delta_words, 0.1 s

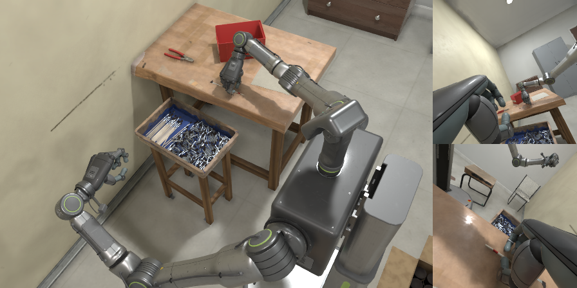R 5 1397 1373, 0 100 0, -53 0 -85, 5, tips 20 39 128, 21 72 130, 7 51 89, -12 48 79, -26 47 70. L -377 1133 781, 45 69 57, -19 69 -69, 6, tips 21 -39 129, 21 -73 130, 7 -52 89, -12 -48 79, -26 -47 71. Camera 1601, -5 80 60, 100 6 0

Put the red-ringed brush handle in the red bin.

R right 1 down 13 tipright 1 open 1t500500500i500500500m500500500r500500501l500500500 L right 0 open 1t500500500i500499500m500499500r500499500l500500500
